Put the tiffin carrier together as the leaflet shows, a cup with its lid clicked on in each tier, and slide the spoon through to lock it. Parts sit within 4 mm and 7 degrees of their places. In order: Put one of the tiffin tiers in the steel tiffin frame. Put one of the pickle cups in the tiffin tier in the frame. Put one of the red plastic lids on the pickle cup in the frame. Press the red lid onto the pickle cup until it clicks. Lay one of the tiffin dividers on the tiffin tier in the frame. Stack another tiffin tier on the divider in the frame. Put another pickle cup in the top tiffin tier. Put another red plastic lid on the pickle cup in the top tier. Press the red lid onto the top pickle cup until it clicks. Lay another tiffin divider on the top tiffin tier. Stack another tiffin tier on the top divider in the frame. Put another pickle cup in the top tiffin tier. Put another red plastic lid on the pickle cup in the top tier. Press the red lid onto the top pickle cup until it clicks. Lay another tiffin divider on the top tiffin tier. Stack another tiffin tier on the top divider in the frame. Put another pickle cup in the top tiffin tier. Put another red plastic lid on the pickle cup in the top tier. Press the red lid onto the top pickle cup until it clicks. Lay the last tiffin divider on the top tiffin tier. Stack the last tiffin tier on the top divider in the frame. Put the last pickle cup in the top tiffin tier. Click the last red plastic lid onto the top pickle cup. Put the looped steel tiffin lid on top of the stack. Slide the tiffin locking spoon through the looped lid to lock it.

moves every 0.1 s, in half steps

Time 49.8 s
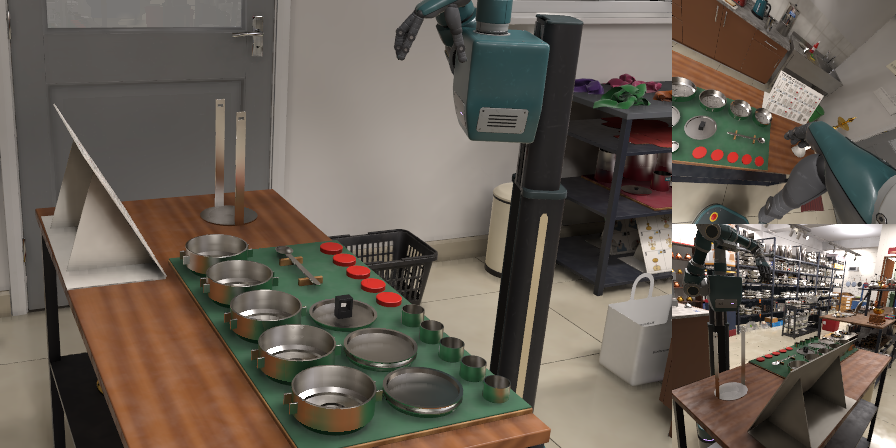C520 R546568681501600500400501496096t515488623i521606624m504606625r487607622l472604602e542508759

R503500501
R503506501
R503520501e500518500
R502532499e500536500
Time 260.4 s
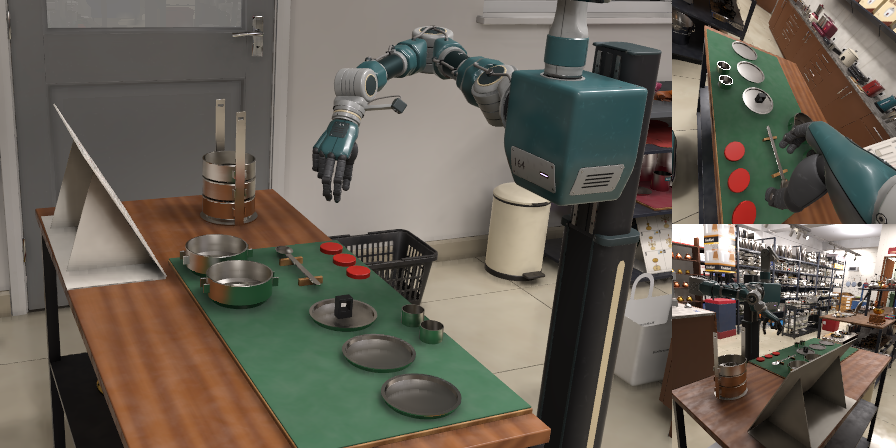C520 R506641681499600500468500405060t515509624i524584625m506584625r490540566l479539559e555581773

R556566437500478500500
R548568447500482500500
R534570464499486498500
R522568478497492499500
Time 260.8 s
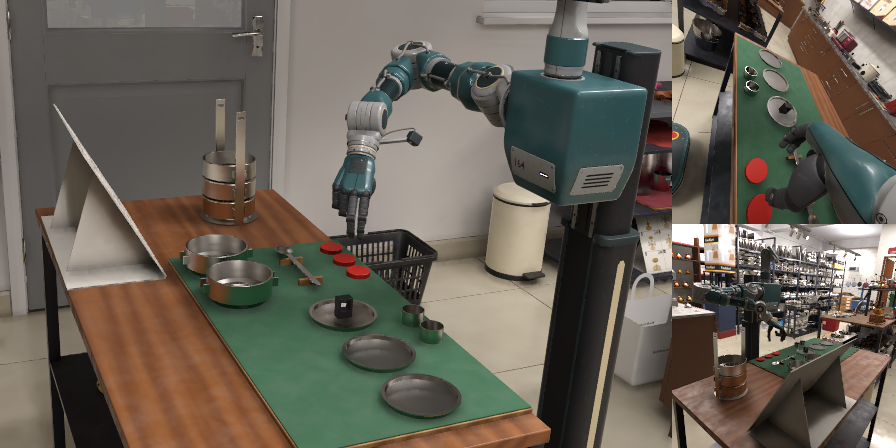C520 R515655670500600500481500402060t515509624i524584625m506584625r490540566l479539559e545590769

R513562490498496501500
R507552496
R503536498
R501518497
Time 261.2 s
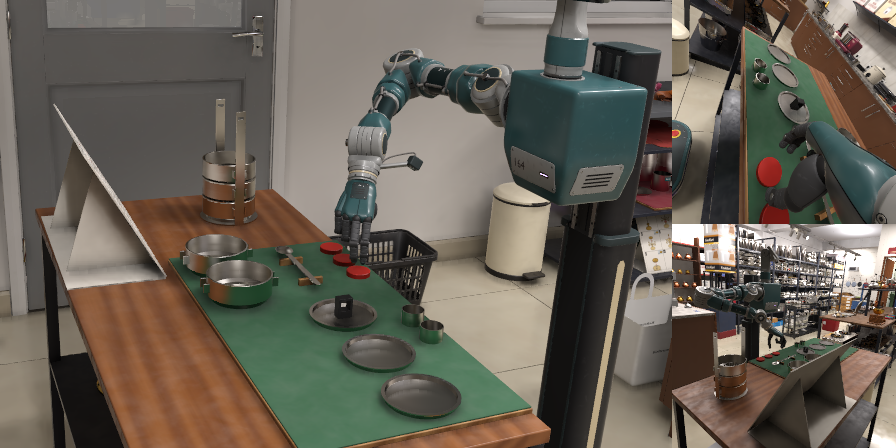C520 R517667669500600499482499402060t515509624i524584625m506584625r490540566l479539559e543594768

R502506499
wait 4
R503500498
hold
hold
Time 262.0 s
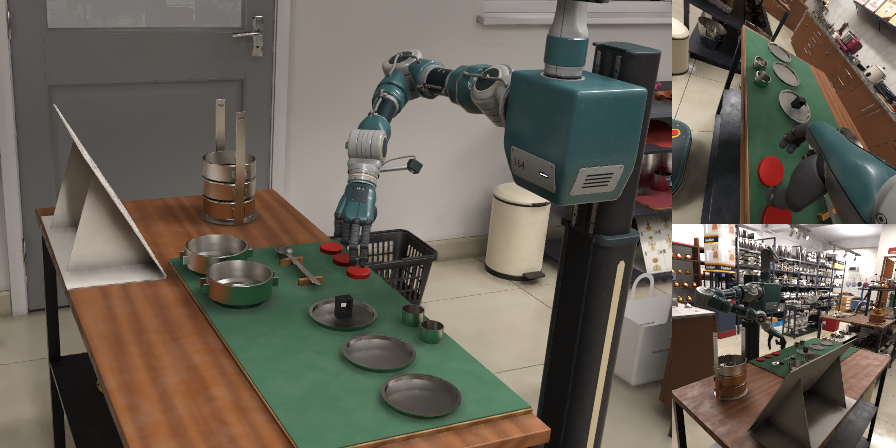C520 R516668669500600499482499402060t515509624i524584625m506584625r490540566l479539559e542595768

R502500499
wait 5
R502512496
R502524496
R501530497
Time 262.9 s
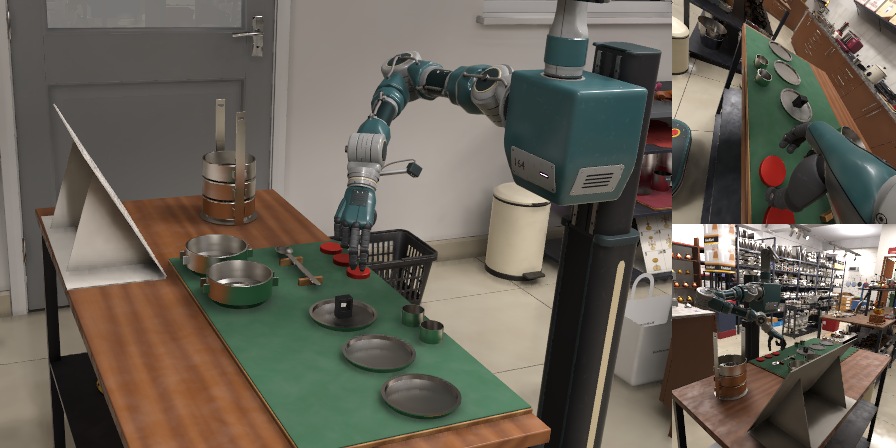C520 R516670669500600499482499402060t515509624i524584625m506584625r490540566l479539559e542596767

R501528497
R503526498
R503522498
hold
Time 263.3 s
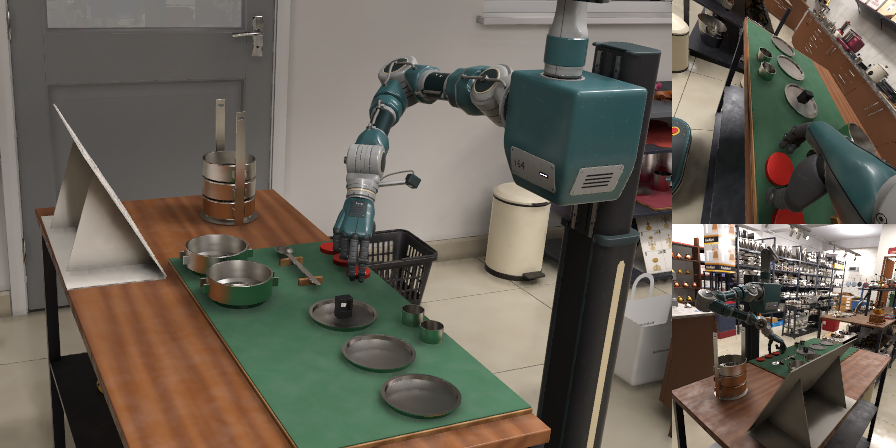C520 R516676669500600499482499402060t515509624i524584625m506584625r490540566l479539559e541599766

R503506501
Rt500507500i500494500m500495500
Rt500513500i500489500m500489500
Rt500506500i499498500m500498500
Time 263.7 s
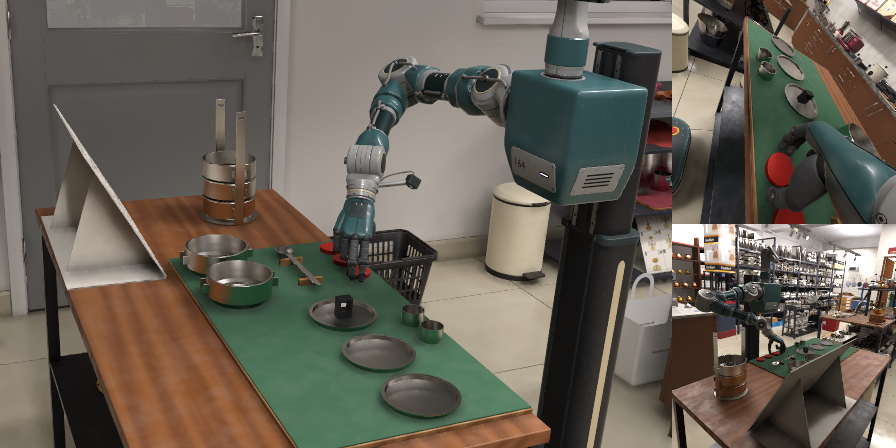C520 R516676669500600499482499402053t515510625i524579626m506577625r490540566l479539559e541599766

Rt501514499i499496500m500497499r500500497l500500498
Rt501521497i499493499m500495498
Rt501521497i499492499r500500497l501500497
Rt501517497i499490499m500493499r500500497
